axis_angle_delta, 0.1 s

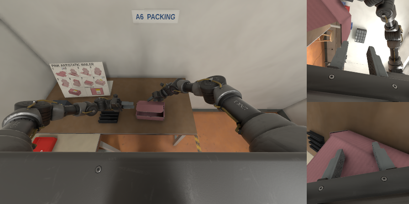R 596 15 887, 5 64 -77, 32 -74 -60, 56. L 475 144 1009, -2 -100 -3, -5 -3 100, 38. Base. Head 0 58. Camera 119 1 1618, 53 0 -85, 0 -100 0

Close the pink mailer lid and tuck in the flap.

right position: -0.1 0.0 -0.1; rotation: -0.67 -0.11 0.74 0.3; gripper: 5.6
left position: 0.0 -2.1 0.5; rotation: 0.42 0.52 0.75 10.7
